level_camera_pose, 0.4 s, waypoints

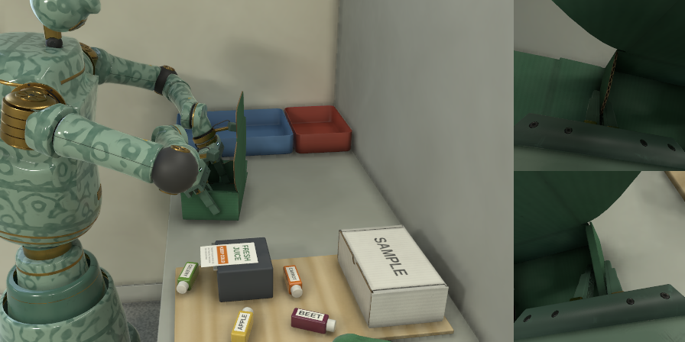R -114 672 1241, 50 86 -3, -8 1 -100, 19. L -99 695 1456, 40 91 -5, -7 -2 -100, 3. Base. Camera 714, 0 42 91, 100 1 0
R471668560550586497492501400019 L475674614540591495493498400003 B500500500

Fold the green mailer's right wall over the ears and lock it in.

R472666559550586496492499400018 L476674615541591498494500400000
